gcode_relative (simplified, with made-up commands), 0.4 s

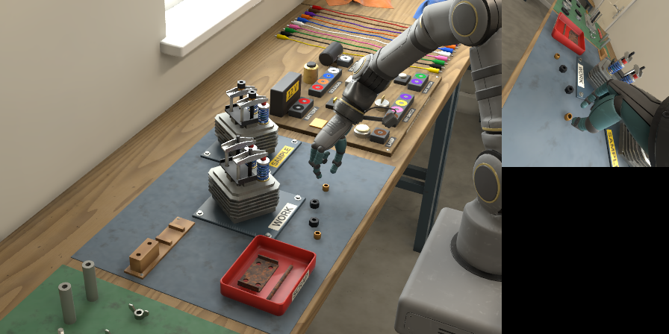R 418 -118 47, 1 0 -100, 53 84 0, 13, tips 13 21 104, 13 57 105, 5 37 63. Base. Camera 9 1082 887, 36 -75 -55, -90 -44 2

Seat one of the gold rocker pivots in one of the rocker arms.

G91 G1 X-0.8 Y-0.5 Z-4.5 A-0.2 B-0.2 C1.5 S12.8
